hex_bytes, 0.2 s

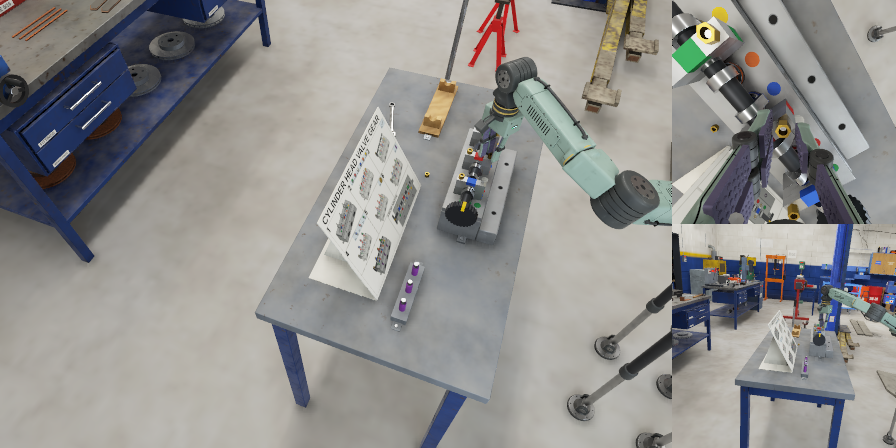R 396 926 934, 0 100 0, 53 0 -85, 21. Base. Camera 1107, -2 80 60, 100 3 0

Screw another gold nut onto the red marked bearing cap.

8028067FF8047F228BD28800800800
